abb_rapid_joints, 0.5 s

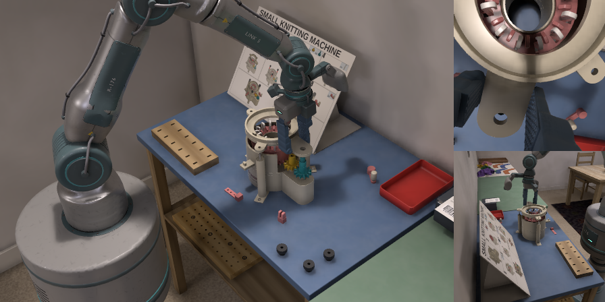R joints 21 25 107 4 42 67, 536 -183 173, 11 1 -99, 99 -2 11, 46. Torso joints 145. Base. Camera -309 -1098 1160, 43 64 -63, 79 -61 -8
MoveAbsJ [21.2,24.7,107.4,4.0,42.1,67.4], vmax, fine, tool0;
g_MoveTo 46.5;
Set_torso [145.2];
Set_base [0.0,0.0,0.0];

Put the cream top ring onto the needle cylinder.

MoveAbsJ [21.3,26.1,108.2,4.3,39.9,66.9], vmax, fine, tool0;
g_MoveTo 36.9;
